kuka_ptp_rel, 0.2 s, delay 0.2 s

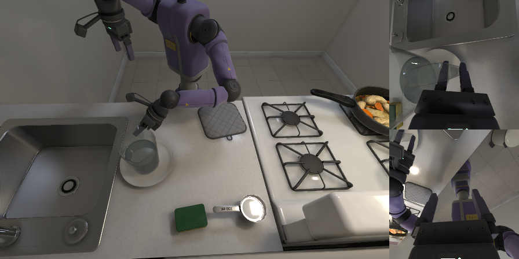R joints 134 0 -104 63 -49 97 -120, 354 45 294, 0 0 -100, 0 -100 0, 68. L joints 48 58 -46 104 61 -50 -23, 466 188 89, 66 -35 -67, -71 -57 -40, 21. Torso joints 408. Camera 606 588 623, -44 -38 -81, -68 74 2

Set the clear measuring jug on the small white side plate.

R: PTP_REL {A1 -0.04, A2 -0.18, A3 -0.01, A4 -0.34, A5 -0.01, A6 0.12, A7 -0.11}
L: PTP_REL {A1 0.04, A2 0.64, A3 -0.85, A4 0.14, A5 -0.08, A6 1.62, A7 0.26}
L: GRIP(15.2)
